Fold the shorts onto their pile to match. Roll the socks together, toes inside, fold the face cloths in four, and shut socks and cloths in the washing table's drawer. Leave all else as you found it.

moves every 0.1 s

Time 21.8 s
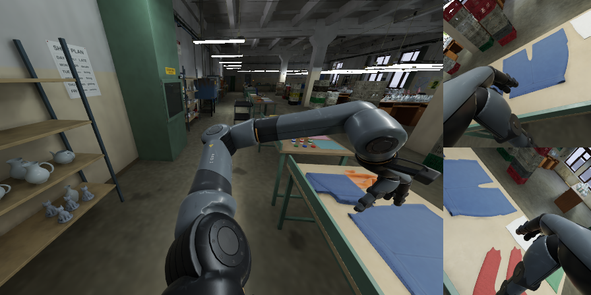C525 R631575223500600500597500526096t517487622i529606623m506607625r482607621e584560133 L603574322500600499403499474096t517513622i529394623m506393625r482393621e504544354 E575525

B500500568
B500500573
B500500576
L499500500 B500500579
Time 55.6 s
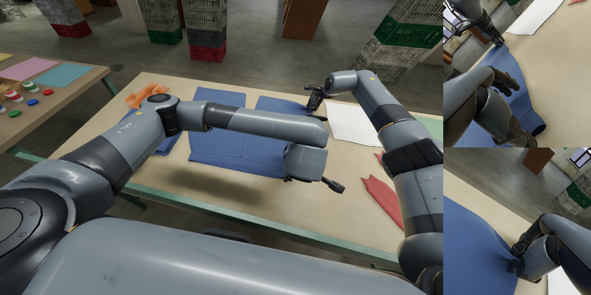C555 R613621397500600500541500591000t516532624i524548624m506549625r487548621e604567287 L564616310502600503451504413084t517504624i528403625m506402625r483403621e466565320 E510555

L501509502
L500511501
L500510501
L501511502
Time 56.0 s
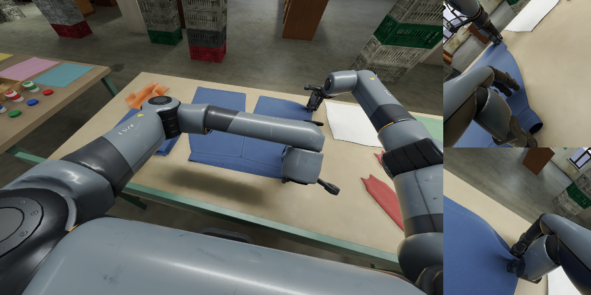C555 R613621397500600500541500591000t516532624i524548624m506549625r487548621e604567287 L564621311502600503451504413084t517504624i528403625m506402625r483403621e466566320 E510555

L501510501
L500506501
hold
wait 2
Lt500495500i500505500m500504500r500504500
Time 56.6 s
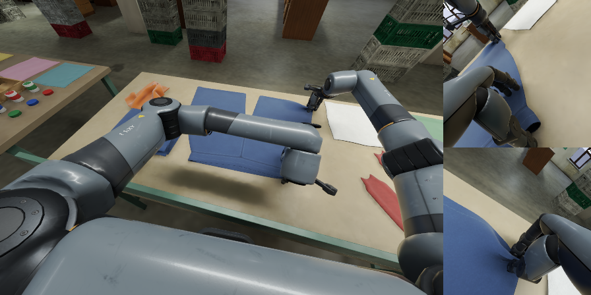C555 R613621397500600500541500591000t516532624i524548624m506549625r487548621e604567287 L564622311502600503451503413085t517504623i528403625m506402625r483403621e466567320 E510555

hold
Lt500494500i500505500m500504500
Lt500493501i500505500m500505500r500504500
Lt500493501i500505500r500504500
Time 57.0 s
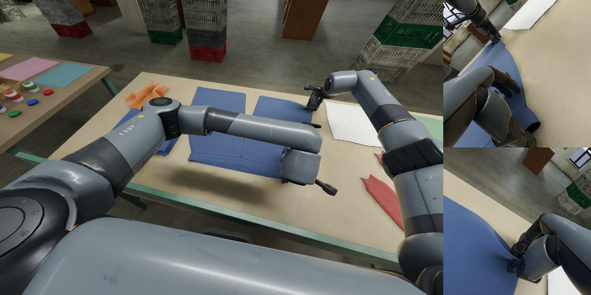C555 R613621397500600500541500591000t516532624i524548624m506549625r487548621e604567287 L564622311502600503451503413076t517502623i528410625m506407625r483408621e466567320 E510555

Lt500493501i500505500m500505500r500504500
Lt500494500i500505500m500505500r500504500
Li500505500m500505500r500504500
Lt500494500i500505500m500505500r500504500
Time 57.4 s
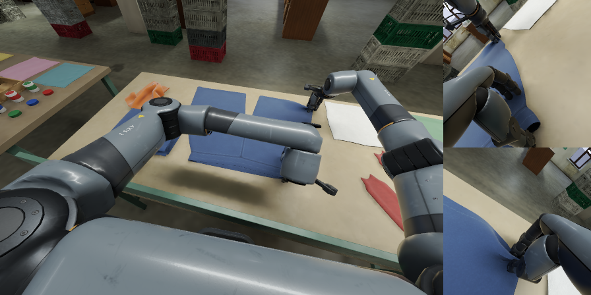C555 R613621397500600500541500591000t516532624i524548624m506549625r487548621e604567287 L564622311502600503451503413069t516499623i527415625m506412625r484412621e466567320 E510555

Lt500493500i500505500m500505500r500504500
Li500505500m500505500r500505500
Lt501493501i500505500m500505500r500505500
Lt501493501i500505500m500505500r500505500
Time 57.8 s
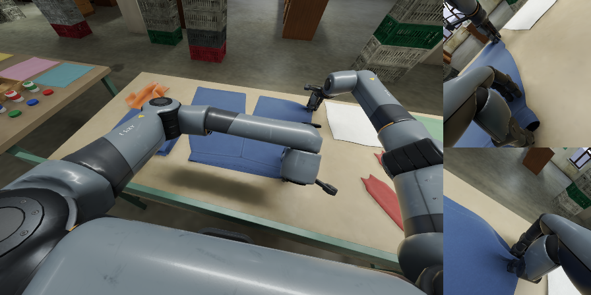C555 R613621397500600500541500591000t516532624i524548624m506549625r487548621e604567287 L564622311502600503451503413061t516496623i526421625m506416625r484418621e466567320 E510555

Li500505500m500505500r500505500
Li500505500m500505500r500505500
Li500505500m500506500r500505500
Li500505500m500506500r500505500
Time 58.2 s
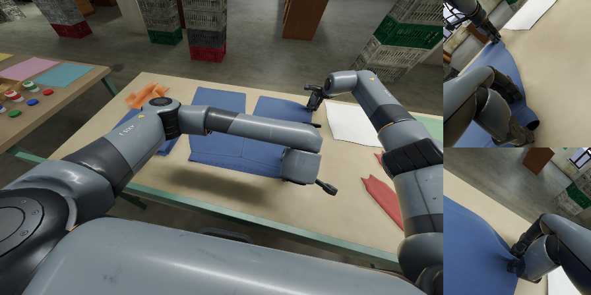C555 R613621397500600500541500591000t516532624i524548624m506549625r487548621e604567287 L564622311502600503450503413052t516494624i526427625m506423625r485424621e466567320 E510555

Li500505500m500506500r500506500
Lt501500500i500505500m500506500r501506500
Li500505500m500506500r501506500
Li500505500m500506500r501506500
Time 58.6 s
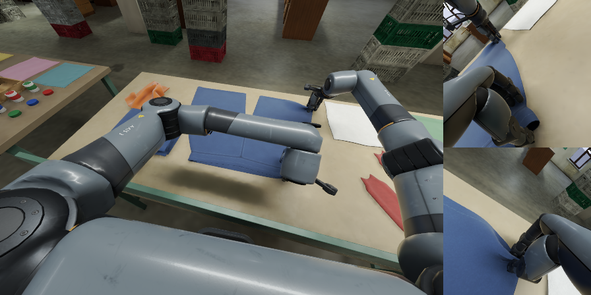C555 R613621397500600500541500591000t516532624i524548624m506549625r487548621e604567287 L564622311502600503451503413048t517495624i525432625m506428625r485431621e466567320 E510555

Lt500499500i499505500m500506499r501506500
Li499506500m500507499r501506500
Li499506500m500507499r501506500
Li499507500m500506500r501506499
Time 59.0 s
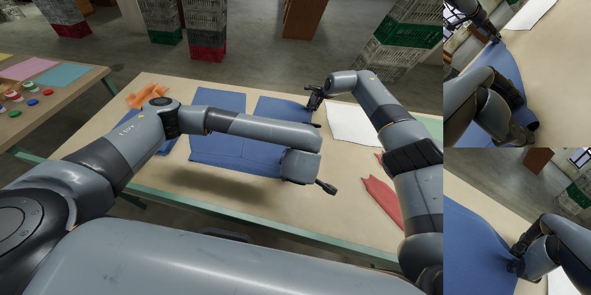C555 R613621397500600500541500591000t516532624i524548624m506549625r487548621e604567287 L564622311502600503451504413042t517495624i525437626m506436624r486439621e466567320 E510555

Li499508499m500505500r501506499
Li500503499m500505500r501506500
Lm500505500
Lm500505500r500505500
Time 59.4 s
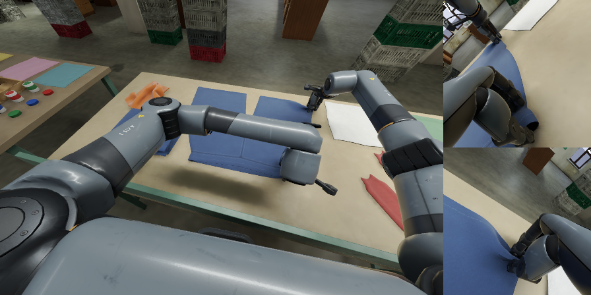C555 R613621397500600500541500591000t516532624i524548624m506549625r487548621e604567287 L564622311502600503451504413037t517494624i525440625m506441625r487446621e466567320 E510555

Lm500505500r501506500
Lm500506500r501506500
Lt500493500i500502500m500501499r500499500
Lt501478498i499509497m500505497r500498499
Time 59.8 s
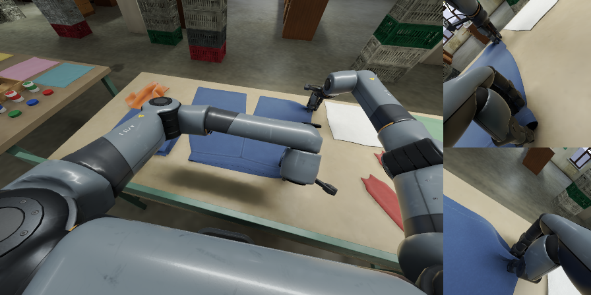C555 R613621397500600500541500591000t516532624i524548624m506549625r487548621e604567287 L564622311502600504451504413033t517492624i525441625m506443625r487450621e466567320 E510555

Lt502465494i499517494m500509496r500499500
Lt504457489i498522491m500513495r500502500
Lt503468490i499518493m500513496r500504500
Lt503477491i499517494m500511497
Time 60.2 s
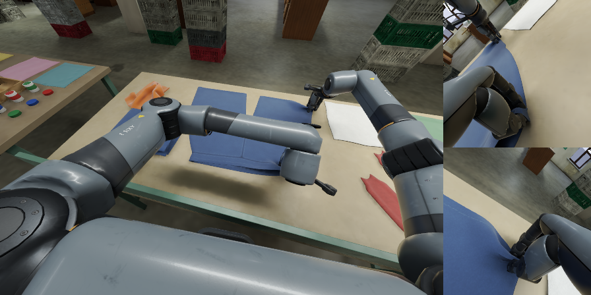C555 R613621397500600500541500591000t516532624i524548624m506549625r487548621e604567287 L564623311502600503451504413000t517468621i524452622m506453622r487451621e466567320 E510555

Lt503475490i498518493m500510497
Lt504473489i498519491
Lt504471488
Lt504469487i499518490
hold
L500503500
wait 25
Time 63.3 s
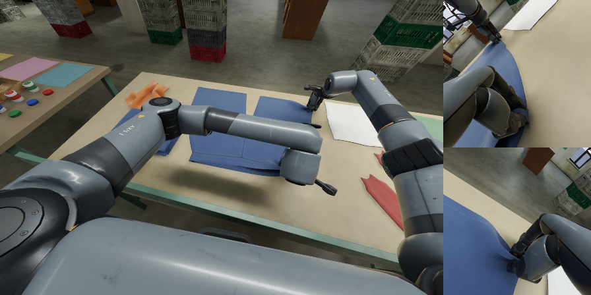C555 R613621397500600500541500591000t516532624i524548624m506549625r487548621e604567287 L564622311502600504451504413000t517468622i523454623m506455623r487452621e466567320 E510555

R500497500 L499497500
R497489501 L497492500e496500501
R495482502501499499500 L496487501m500508495
R493478502502498499500 L495485500
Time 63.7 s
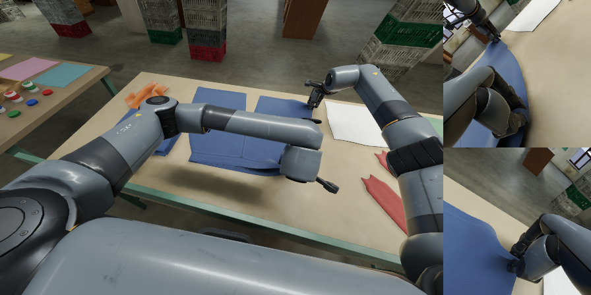C555 R611616397501600501540499592000t516532624i524548624m506549625r487548621e605566286 L562618311502600503451504413000t516468622i523454623m506455623r487452621e465566320 E510555

R492477502 L494484500
R491478502501499500500 L494485500
R490478502501499500500 L493486501
R489478503502498499500 L493486501
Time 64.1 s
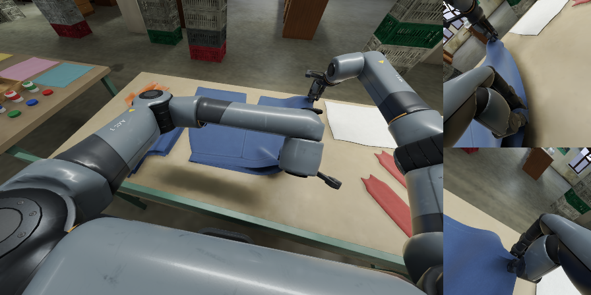C555 R607606398501600503538497592000t516532624i524548624m506549625r487548621e606562286 L560612311502600503451504413000t516468622i523454624m506455623r487452621e462563321 E510555

R488478503 L492486501499499500500
R488479503501499500500 L491486500
R486479504502498500500 L491486501499499501500
R485480504502498499500 L490487502
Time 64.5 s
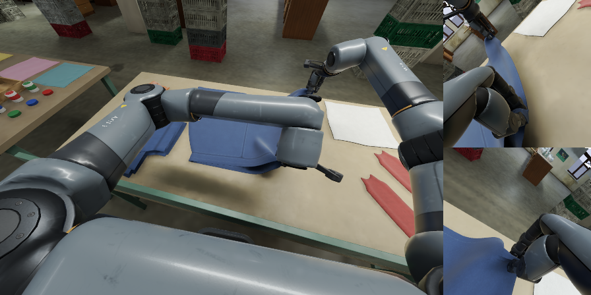C555 R601597400502600505536494593000t516532624i524548624m506549625r487548621e606559287 L556606312501600502452502412000t516468622i523454623m506455623r487452621e459560322 E510555

R485480504501498499500e496496504 L490488501500499501500e492498501
R483480505502498499500 L489488501499498500500
R483482505 L489488501
R482482505501498500500 L489489502499499501500
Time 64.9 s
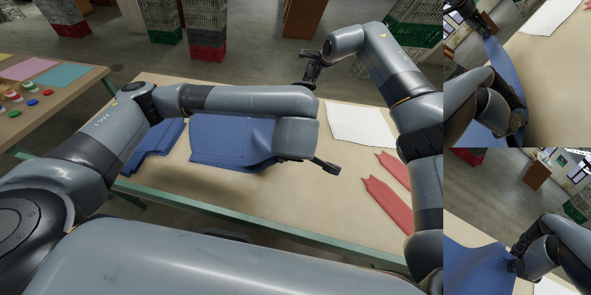C555 R594589402503600508534492594000t516532624i524548624m506549625r487548621e604557289 L551601313501600501454502411000t516468622i523454624m506455623r487452621e455559323 E510555

R482483506502498500500 L489490502
R483484505502498499500 L489490502500499501500
R482485505502498499500 L489491501
R482486506 L489492501499499500500
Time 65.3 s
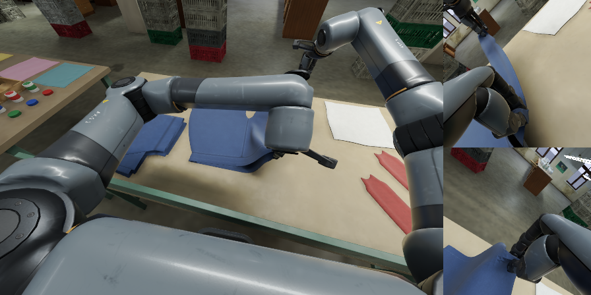C555 R586582405503599510531489594000t516532624i524548624m506549625r487548621e601554292 L546597314500600501455501411000t516468622i523453624m506455623r487452621e451557323 E510555

R483487506501499500500 L489493501499499500500
R485490505501499499500 L490494501
R492494502501499499500 L495497500
R498498500
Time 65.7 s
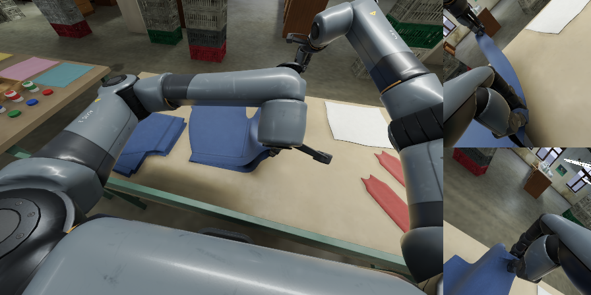C555 R581578406504599511530488595000t516532624i524548624m506549625r487548621e598551294 L543595314501600500455501411000t516468622i523453624m506455623r487452621e448556323 E510555

L500500500
L500500500
hold
B500500504
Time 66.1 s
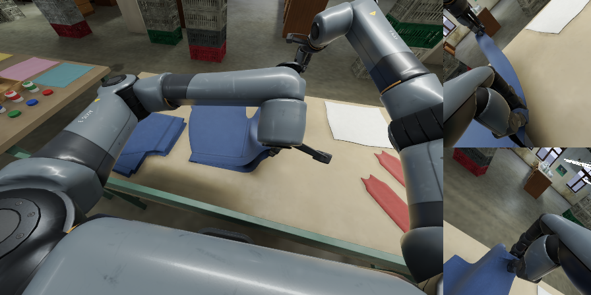C555 R581579406504599511530488595000t516532624i524548624m506549625r487548621e598551294 L543595315500600500455500411000t516468622i523453624m506455623r487452621e447555323 E510555

R501499500 B500500516
B500500532
R498499501 L498500500 B500500548
R496499502 L497500500500499500500 B500500559
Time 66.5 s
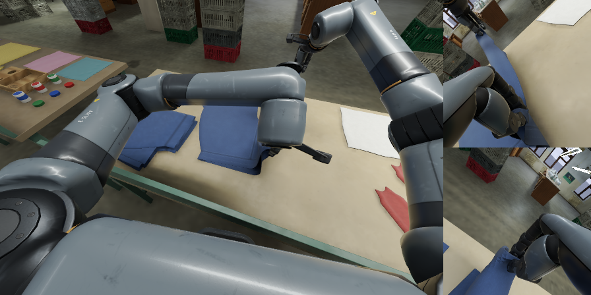C555 R581579406504599511530488595000t516532624i524548624m506549625r487548621e599551292 L543595315500600500455500410000t516468622i523453624m506455623r487452621e449555325 E510555

R496499501 B500500567
B500500570
L500500499 B501500569
B501500565
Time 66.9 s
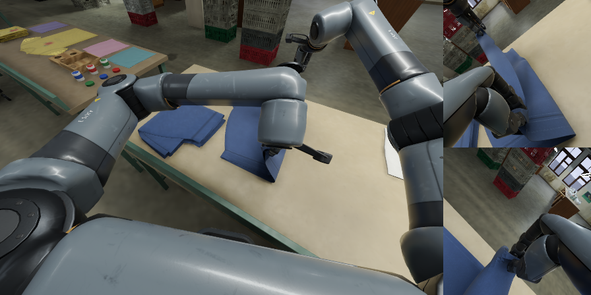C555 R581578407504599511530488595000t516532624i524548624m506549625r487548621e599551292 L543595315500600500456501410000t516468622i523453624m506455624r487452621e450555325 E510555

B500500558
B500500547
R501499499 B501500533
B501500517
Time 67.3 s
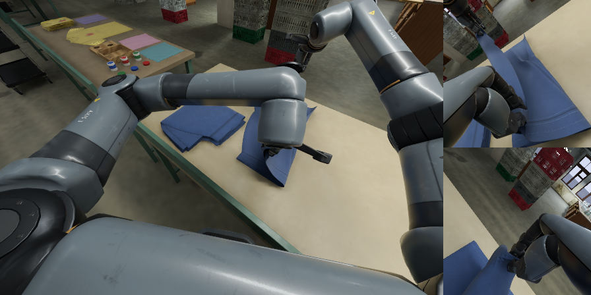C555 R581578407504599511530488595000t516532624i524548624m506549625r487548621e598551294 L543594315500600500456501410000t516468622i523453624m506455624r487452621e449555324 E510555

R504500500 L502501499
R504500499 L502501499
hold
hold
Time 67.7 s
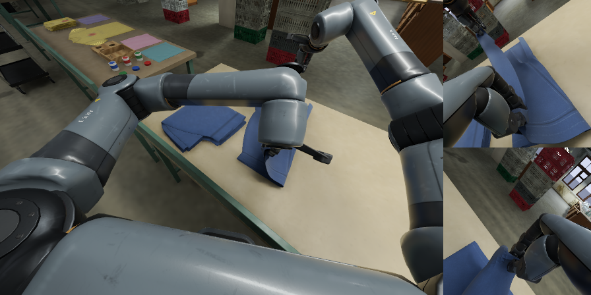C555 R581579406504599511530488595000t516532624i524548624m506549625r487548621e597551294 L543595315500600500456500410000t516467622i523453624m506455624r487452621e447555323 E510555

hold
hold
hold
hold
hold
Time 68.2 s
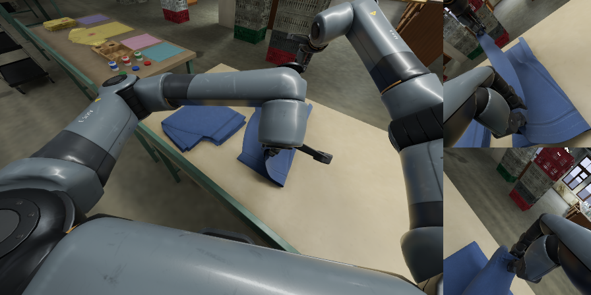C555 R581579406504599511530488595000t516532624i524548624m506549625r487548621e598551294 L543595315500600500456500410000t516467622i523453624m506455624r487452621e448555323 E510555

hold
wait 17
R501500499
R506504496501501500500 L500503500
R512509494502502499500 L499506501
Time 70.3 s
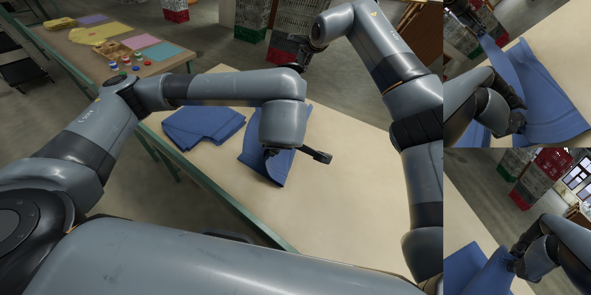C555 R582579406504599512530487594000t516532624i524548624m506549625r487548621e599552293 L543595315500600500456500410000t516467622i523453624m506455624r487452621e448556323 E510555

R515513492503502499500 L499508501
R517513491503502499500 L499509501
R517514491503503500500 L499509501500501500500
R517513491503503500500 L499509501
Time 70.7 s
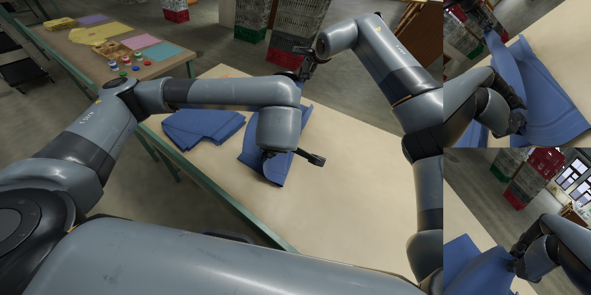C555 R589585402506599516534483593000t516532624i524548624m506549625r487548621e605556288 L543599315500600500455500411000t516468622i523453624m506455624r487452621e446557323 E510555

R516512491503502499500 L499508501
R514511493503502499500 L500507500
R508507496 L500504500
hold
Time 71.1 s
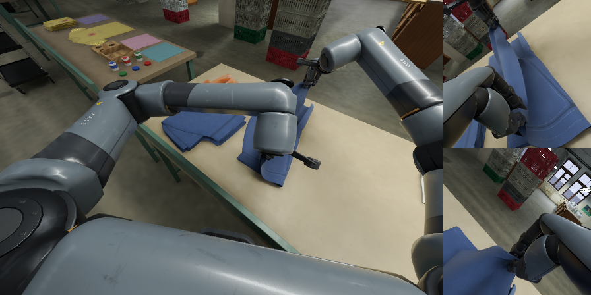C555 R595590399508598519536479591000t516532624i524548624m506549625r487548621e610558283 L543602316500600500455501411000t516467622i523453624m506454624r487452621e446558323 E510555

hold
hold
hold
hold
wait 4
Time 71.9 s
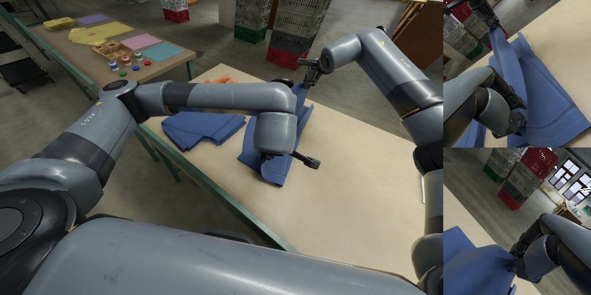C555 R595590399508598519536479591000t516532624i524548624m506549625r487548621e610558283 L543602316500600500455500411000t516467622i523453624m506454624r487452621e446558323 E510555

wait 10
R499500501 L499500500499500500500
R495503505501500499500 L496501502498501498500
R490506510502500498500 L492502505497502495500
R487509513502500497500 L489503507496502493500
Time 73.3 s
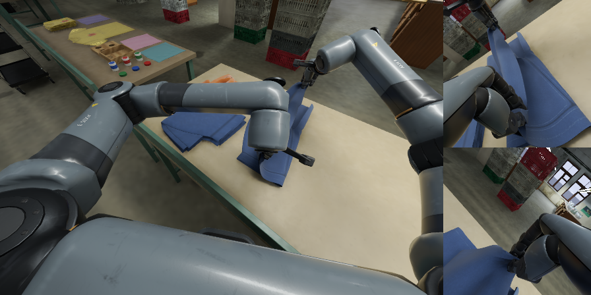C555 R593591401508598520536478591000t516532624i524548624m506549625r487548621e608558285 L541602316502600498454500411000t516467622i523453624m506454624r487452621e441559322 E510555

R485510514502500497500 L488503508496502493500
R485510515503500497500 L487504507496502493500
R486511515503500497500 L488505507496502492500
R486513515503500496500 L487506508496503492500
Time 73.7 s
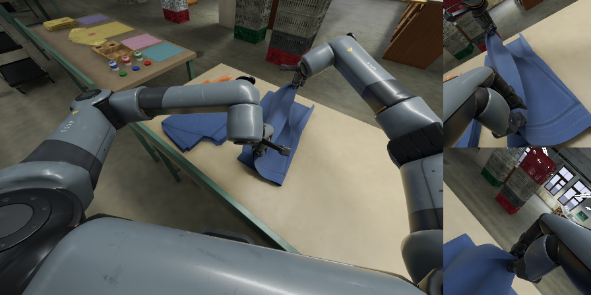C555 R587596408513596523535474590000t516532624i524548624m506549625r487548621e601560290 L537604320515599492451500413000t516467622i523453624m506454624r487452621e428562319 E510555

R485513515504500496500 L487507507495503492500
R484514515504500496500 L487508507494503491500e470510484
R485515515503500496500e480499512 L487508507494503491500e471511482
R485516515503500497500e479495513 L487509507494503492500
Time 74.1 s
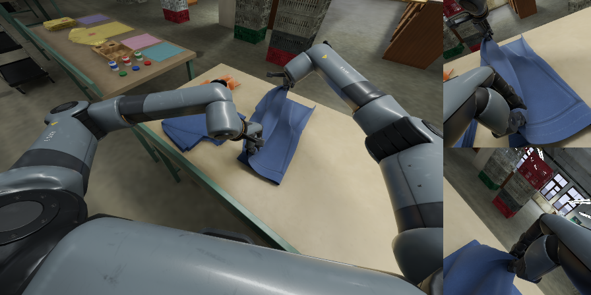C555 R580603415518595527534468589000t516532624i524548624m506549625r487548621e593560295 L532607324527595484447500415000t516467622i524453624m506454624r487452621e416566312 E510555

R486515515504500497500e478494513 L487510507494503492500
R487516514504500496500e477496511 L487511506494504491500
R488515514503500496500e473497511 L488511505494504492500
R489515513503500496500e471498511 L489512504494503492500
